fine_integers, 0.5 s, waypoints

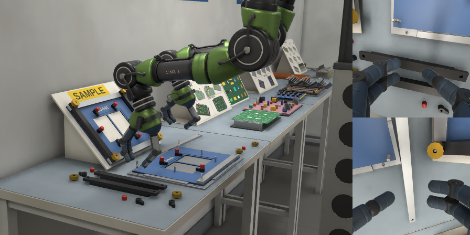R 484 -158 70, 19 -16 -97, 98 -5 20, 42, tips 0 -30 130, 12 30 131, -12 28 131. L 420 228 64, 21 0 -98, -98 -1 -21, 31, tips 0 24 145, 12 -23 146, -12 -23 146. Base. Camera -228 1308 468, 43 -88 -22, -89 -45 3
48368,-15826,7047,21121,19776,425,4172,0,-3016,13008,1152,2976,13092,-1151,2755,13113,41971,22788,6434,-21208,20956,-2267,3069,0,2433,14512,1151,-2343,14645,-1152,-2349,14646,0,0,0

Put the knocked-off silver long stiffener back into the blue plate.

48539,-16645,6102,9906,28496,-1144,3265,0,-2498,12976,1152,2587,13064,-1152,2374,13091,43140,23464,5581,-10027,29503,-170,3121,0,2457,14518,1152,-2377,14654,-1151,-2382,14654,1,14,2
